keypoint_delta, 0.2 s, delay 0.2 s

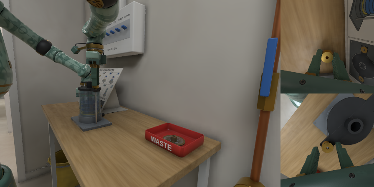R -187 46 604, 0 100 1, -12 -1 99, 38. L -300 213 809, 1 100 0, 94 0 33, 24. Base. Camera 240, 0 14 99, 100 -3 0

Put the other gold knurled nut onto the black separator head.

R516464485526500510472500489 L501434496475499493523499503 B500500500
